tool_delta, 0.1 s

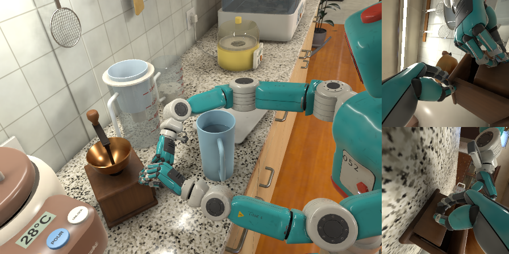R -139 515 493, -70 66 -28, 36 -2 -93, 11, tips 10 20 82, 16 40 83, 4 41 82, -7 27 39, -14 26 35. L -140 461 424, -93 36 12, 26 84 -47, 8, tips 11 -23 82, 13 -42 83, 3 -39 84, -8 -33 81, -18 -34 72. Camera 1407, -6 61 79, 100 9 0

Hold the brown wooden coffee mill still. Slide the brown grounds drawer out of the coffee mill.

R512497486500500500489t501512496i499493497m500494498r500500499l500501499 L501500500500500500492t501487495i500508498m500507497r500500500l500500500
